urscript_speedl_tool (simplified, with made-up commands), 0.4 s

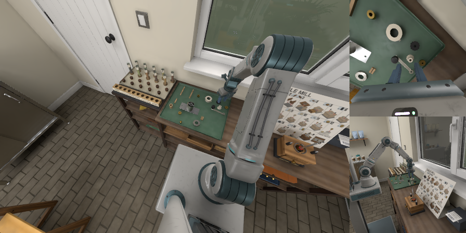R 335 659 514, 0 100 0, 94 0 33, 35. Base. Camera 755, 0 87 50, 100 0 0

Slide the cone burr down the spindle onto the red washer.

speedl(in_tool([0.028, -0.007, 0.024, -0.18, -0.71, -0.95]), a=5)
rq_move(174)
set_base([0.000, 0.000, 0.000])
